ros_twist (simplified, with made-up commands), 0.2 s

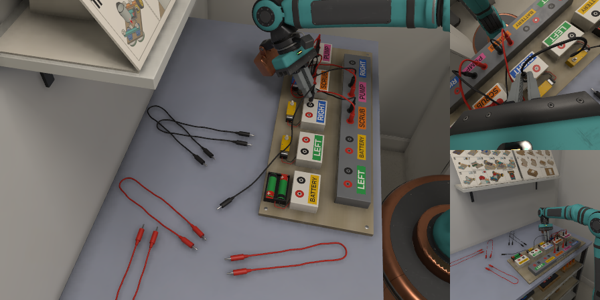R 564 -219 87, -45 46 -77, 70 71 1, 10. Camera 797 588 852, -1 -63 -78, -100 1 0

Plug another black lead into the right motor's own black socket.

twist: {linear: {x: 0.000, y: -0.008, z: 0.000}, angular: {x: 0.00, y: 0.00, z: 0.00}}
gripper: {position: 0.006}
